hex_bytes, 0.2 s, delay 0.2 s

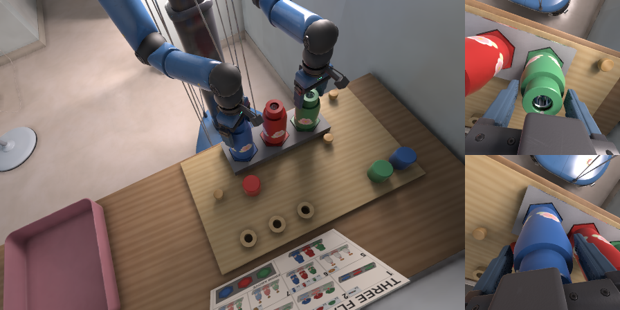R -83 650 401, 0 100 0, 51 0 86, 94. L 144 654 503, 0 100 -1, 86 0 52, 72. Base. Camera 829, -14 89 43, 99 15 0

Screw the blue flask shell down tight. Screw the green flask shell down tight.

8068048038007FD2980008047FF7F67FB7FE2903B2800800800
